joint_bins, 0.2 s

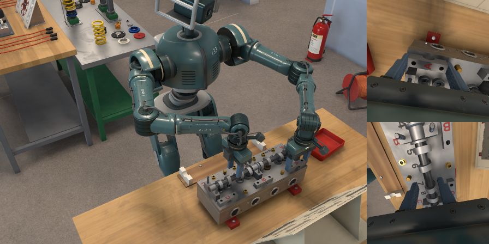R joints 92 26 -90 83 92 -91 -33, 517 -102 180, 0 1 -100, 100 1 0, 40. L joints 83 24 -86 67 84 -89 42, 573 151 123, 0 0 -100, 0 -100 0, 75. Torso joints 417. Base. Camera 1218 -696 1162, -67 37 -64, 50 87 -2

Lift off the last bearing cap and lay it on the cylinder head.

128 128 128 128 128 128 128 94 128 128 128 128 128 128 129 150 128 128 128 128
